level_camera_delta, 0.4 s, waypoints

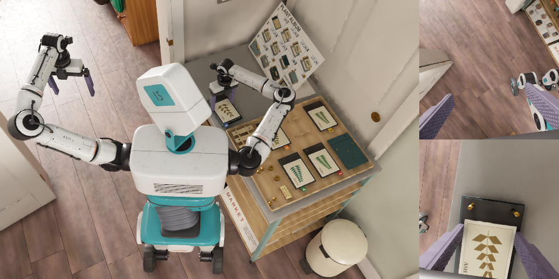R 122 1450 1093, 0 100 0, 87 0 49, 91. L -481 1163 917, 0 100 0, 100 0 -2, 128. Base. Camera 1476, 4 85 52, 100 -4 0

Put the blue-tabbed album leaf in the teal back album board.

R499507500501500501511 L500500500
